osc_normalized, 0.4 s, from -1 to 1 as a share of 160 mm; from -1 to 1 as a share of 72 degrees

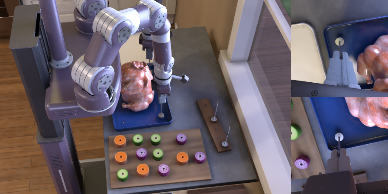R 320 16 932, 1 0 -100, 0 100 0, 4. L 302 286 933, 1 0 -100, -30 -95 0, 4. Base. Camera 120 -1040 2195, 8 65 -76, 99 -12 0

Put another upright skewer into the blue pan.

[0.000, 0.000, 0.000, 0.000, 0.000, 0.000, 0.99, 0.016, 0.014, 0.000, 0.000, 0.000, 0.000, 1.00, 0.000, 0.000, 0.000]
